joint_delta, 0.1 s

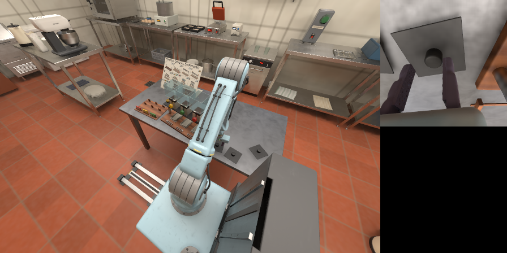R joints 87 46 0 129 -2 5 -6, 82 -385 45, 0 0 -100, 99 15 0, 42. Torso joints 533. Base. Camera -20 118 777, 34 -55 -76, -85 -52 0

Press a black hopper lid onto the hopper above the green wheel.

R501527500491504479505500 B500500500
